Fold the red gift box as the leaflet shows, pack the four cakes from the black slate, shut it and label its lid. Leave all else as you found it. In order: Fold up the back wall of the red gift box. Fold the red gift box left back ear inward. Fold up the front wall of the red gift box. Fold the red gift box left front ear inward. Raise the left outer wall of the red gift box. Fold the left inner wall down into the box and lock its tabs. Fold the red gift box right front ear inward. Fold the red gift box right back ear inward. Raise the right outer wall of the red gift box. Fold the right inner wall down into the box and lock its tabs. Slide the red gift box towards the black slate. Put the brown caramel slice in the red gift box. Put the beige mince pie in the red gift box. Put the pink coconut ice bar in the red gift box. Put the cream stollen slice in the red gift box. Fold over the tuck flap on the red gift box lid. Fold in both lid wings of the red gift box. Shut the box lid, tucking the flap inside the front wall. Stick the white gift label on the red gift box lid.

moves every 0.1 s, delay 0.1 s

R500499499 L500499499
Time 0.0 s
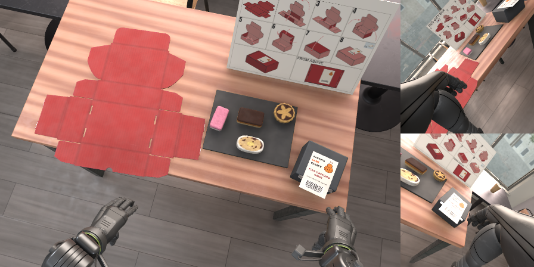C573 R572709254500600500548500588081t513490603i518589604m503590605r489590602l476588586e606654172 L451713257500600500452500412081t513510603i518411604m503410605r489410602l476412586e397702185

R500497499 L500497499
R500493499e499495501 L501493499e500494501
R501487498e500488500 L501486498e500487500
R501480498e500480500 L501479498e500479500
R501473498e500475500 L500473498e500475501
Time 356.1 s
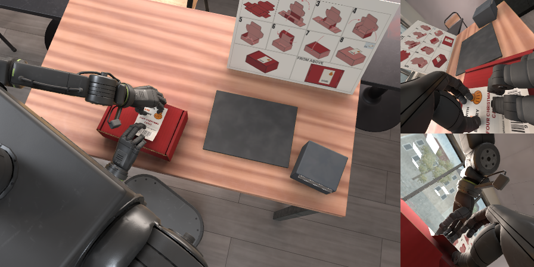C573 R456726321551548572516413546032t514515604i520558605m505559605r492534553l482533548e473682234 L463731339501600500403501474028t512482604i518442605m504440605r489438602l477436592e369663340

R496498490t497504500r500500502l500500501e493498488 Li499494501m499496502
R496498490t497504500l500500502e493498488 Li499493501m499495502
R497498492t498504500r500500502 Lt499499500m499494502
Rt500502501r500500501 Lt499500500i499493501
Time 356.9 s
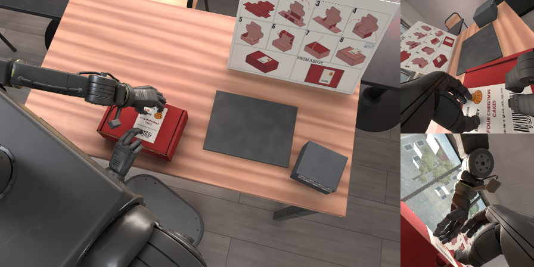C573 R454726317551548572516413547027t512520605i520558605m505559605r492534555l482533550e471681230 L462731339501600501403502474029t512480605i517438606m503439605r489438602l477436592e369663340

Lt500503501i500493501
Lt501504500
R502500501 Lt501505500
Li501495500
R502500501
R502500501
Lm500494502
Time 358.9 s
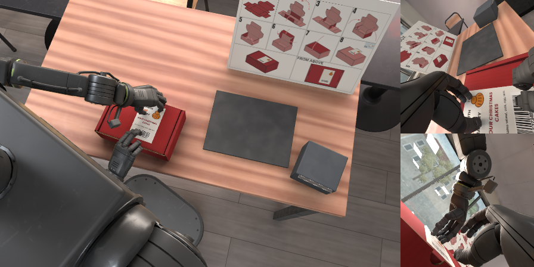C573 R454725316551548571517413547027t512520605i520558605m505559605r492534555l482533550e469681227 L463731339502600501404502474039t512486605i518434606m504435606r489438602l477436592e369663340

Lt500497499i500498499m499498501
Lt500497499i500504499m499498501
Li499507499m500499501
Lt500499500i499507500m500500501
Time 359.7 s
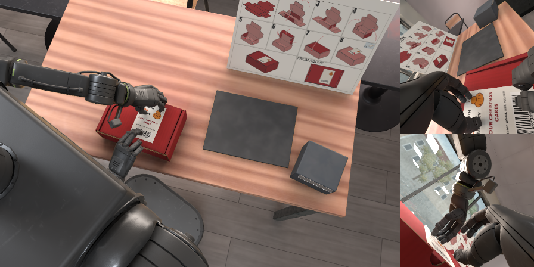C573 R456724315551548571517413547027t512520605i520558605m505559605r492534555l482533550e470680223 L463731339502600501403502474033t513483604i517438606m503436606r489438602l477436592e369663340

R548485477e533495458 L490495485
R557484478e540494461 L486493474499500502500m500502500
R561484480e543491465 L485493467
R563484481 L487498466500500501500m500501499
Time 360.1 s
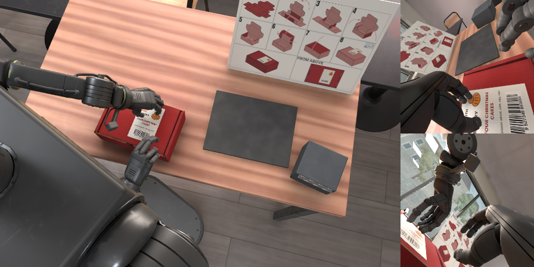C573 R471719308550549571517414548027t512520605i520558605m505559605r492534555l482533550e482678210 L460730334500600500403500474032t513483604i517438606m503438606r489438602l477436592e366663338

R564484482 L489504471
R560485483 L493510479
R554487485 L496514487
R538491489 L498512493
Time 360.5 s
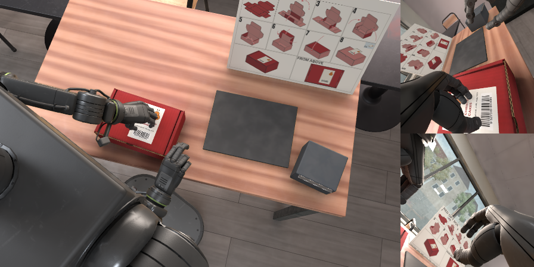C573 R492714302550549572517414547027t512520605i520558605m505559605r492534555l482533550e496674201 L456731325500600500403500474032t513483604i517438606m503439605r489438602l477436592e364664333

R521495494
Li501499500
Lm500499501
hold
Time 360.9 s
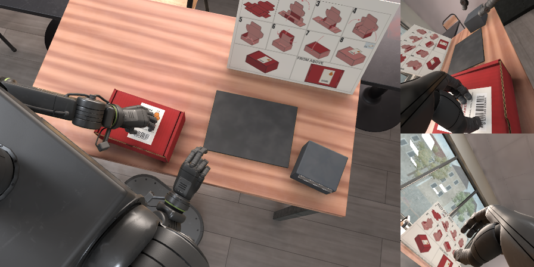C573 R499713300550548572517413547027t512520605i520558605m505559605r492534555l482533550e499672199 L456732324501600500404501474031t513483604i517439605m503439605r489438602l477436592e363664332

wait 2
Li502499501
R499500500
Lm500499502
Li501498501
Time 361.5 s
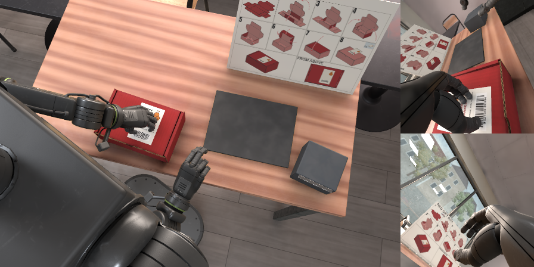C573 R499713300551548572517413547027t512520605i520558605m505559605r492534555l482533550e499672199 L456732324501600500404501474031t513483604i518439605m503439605r489438602l477436592e363664332

hold
hold
Rt500496500i500505500m500504500 L497495504t500506501i501493501m500493502r500495500l500496500
Rt500490500i500510500m500510500 L494483508t500513500i501485500m500486501r500490500l500490500
Rt500485500i500515500m500515500 L481475516t500516500i501480499m501480500r500486500l500486499
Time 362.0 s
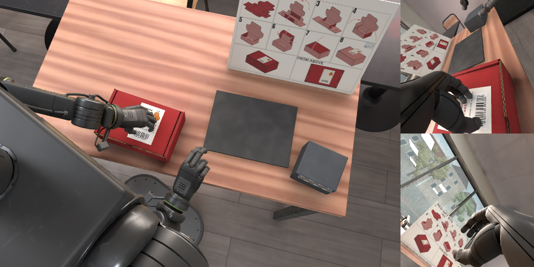C573 R499713300551548572517413547034t512516605i520563606m505563605r492534555l482533550e499672199 L455730325500600500403500474042t512487605i519433606m503433606r489434603l477432592e362663333

Rt500482500i500517500m500517500 L465472522t500517500i499483499m500481499r500483500l500485496
Rt500481500i500518500m500518500 L449475526t500517499i499488500m500484499r500484500l500487495
Rt500483498i500516498m500516500 L441477529t500513498i499493499m500490499r500485499l499489495
Rm500511500 L437478530i499495499r500492499
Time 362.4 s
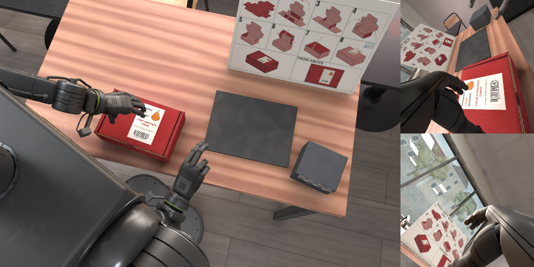C573 R499713300551548572517413547078t512494605i520585606m506584605r492534555l482533550e499672199 L441722333500600500404500474081t512508604i518414605m504412605r489414603l477415587e351648340

L436478531m500498500r500495499
L436478531
L439480529r500499500
L457486520
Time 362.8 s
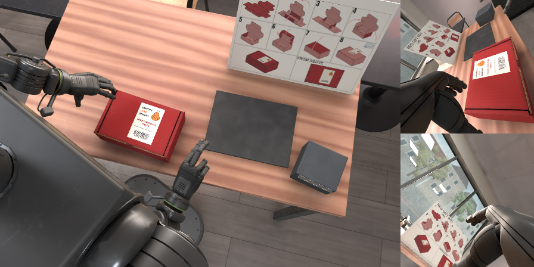C573 R499713300551548572516413547081t512490603i520586605m506589605r492534555l482533550e499672199 L420714344500600500404500473081t512511603i517411604m504410605r489410602l476412586e344620347

L476492509
hold
hold
hold
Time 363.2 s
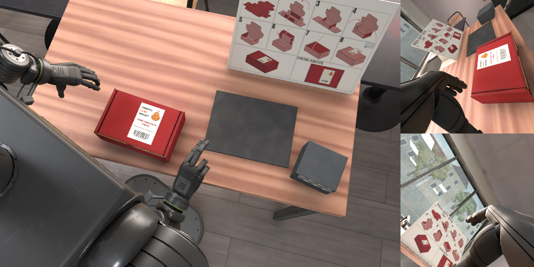C573 R499713300551548571517413547081t512489603i520586605m506589605r492534555l482533550e499672199 L414713347500600500403500474081t512511603i517411604m504410605r489410602l476412586e345612351

hold
hold
hold
R501500498
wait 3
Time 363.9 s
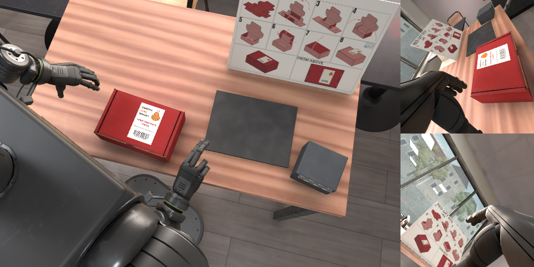C573 R499713300551548571517413547081t512489603i520586605m506589605r492534555l482533550e499672198 L414713347499600500403499474081t512511603i517411604m504410605r489410602l476412586e345611351

hold
L500500499
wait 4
Ri500503499
hold
hold
hold
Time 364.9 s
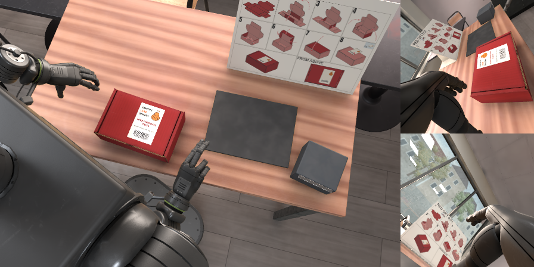C573 R499713300551548571517413547081t512489603i520588605m506589605r492534555l482533550e499672198 L414713347499600500403499474081t512511603i517411604m504410605r489410602l476412586e345611351

hold
hold
hold
hold
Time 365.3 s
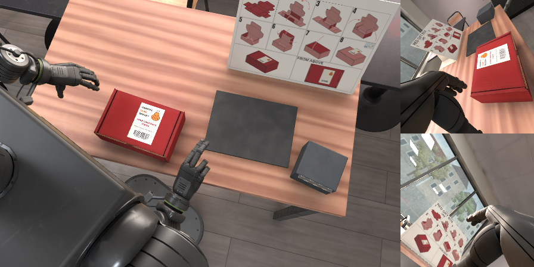C573 R499713300551548571517413547081t512489603i520588605m506589605r492534555l482533550e499672198 L414713347499600500403499474081t512511603i517411604m504410605r489410602l476412586e345611351

hold
hold
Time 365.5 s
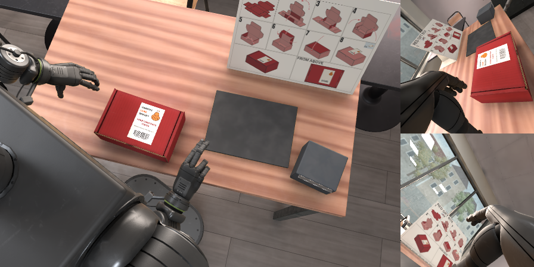C573 R499713300551548571517413547081t512489603i520588605m506589605r492534555l482533550e499672198 L414713347499600500403499474081t512511603i517411604m504410605r489410602l476412586e345611351

hold
hold
hold
hold
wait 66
done
